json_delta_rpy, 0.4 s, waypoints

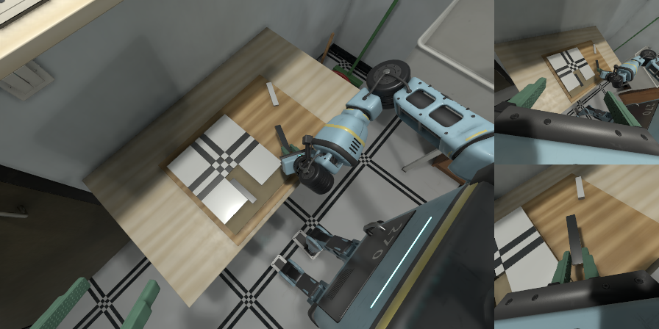R 407 -181 69, 64 -36 -67, -49 -87 0, 21. L 389 314 456, 38 -64 -67, -70 -67 25, 110. Base. Camera 294 136 806, 23 -23 -95, -73 -68 -1

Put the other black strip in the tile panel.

{"right": {"position": {"x": -24.4, "y": 125.7, "z": 1.7}, "rotation": {"roll": -0.2, "pitch": -0.1, "yaw": 21.7}, "grip": 0.13}, "left": {"position": {"x": 0.1, "y": 0.5, "z": 0.2}}, "base": {"forward": -0.1, "left": -0.1, "turn_left": 0.0}}
